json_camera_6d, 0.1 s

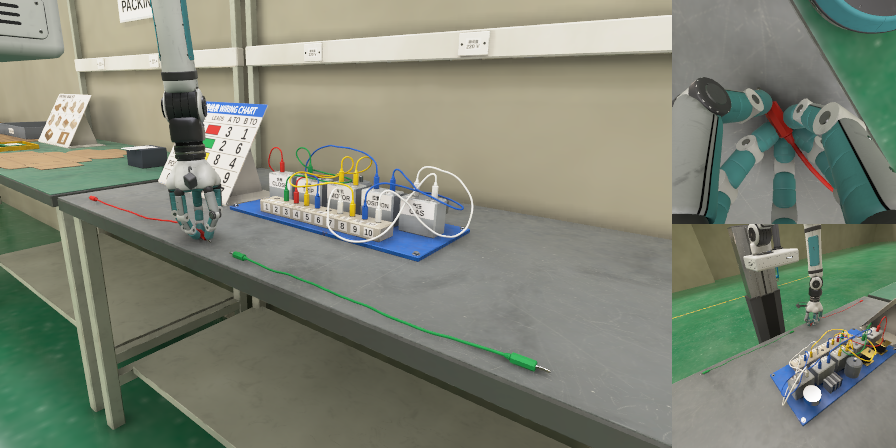R -285 14 915, 5 97 24, -78 -11 62, 19, tips 0 -29 146, 12 -4 147, 7 10 146, -7 10 146, -10 -3 147. Camera 302, 2 -96 -29
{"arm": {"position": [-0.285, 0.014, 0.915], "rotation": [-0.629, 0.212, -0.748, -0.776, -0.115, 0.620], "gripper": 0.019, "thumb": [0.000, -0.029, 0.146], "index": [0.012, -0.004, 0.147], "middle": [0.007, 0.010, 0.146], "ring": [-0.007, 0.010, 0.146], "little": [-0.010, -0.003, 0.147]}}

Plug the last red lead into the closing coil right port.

{"arm": {"position": [-0.285, 0.000, 0.910], "rotation": [-0.630, 0.212, -0.747, -0.776, -0.118, 0.620], "gripper": 0.015, "thumb": [0.000, -0.005, 0.133], "index": [-0.023, 0.007, 0.118], "middle": [-0.013, -0.019, 0.119], "ring": [0.012, -0.017, 0.120], "little": [0.022, 0.007, 0.118]}}
